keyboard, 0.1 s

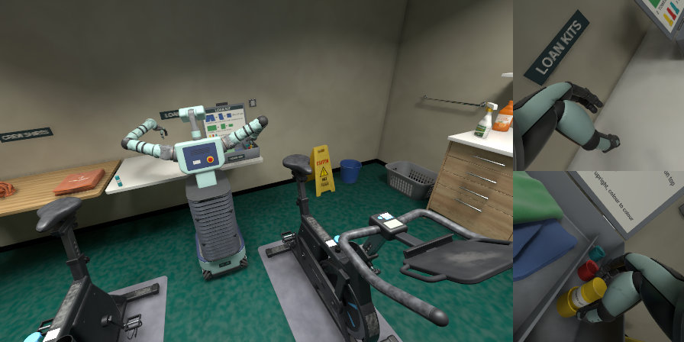R -105 739 1970, -3 99 12, -24 -12 96, 56, tips 13 5 104, 18 73 105, 4 73 105. L -890 549 1895, 2 98 18, -11 18 -98, 50, tips 13 -8 104, 18 -71 105, 3 -70 105. Base. Camera 822, -4 46 89, 100 8 0

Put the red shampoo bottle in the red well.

R> r1 x1 L> x1
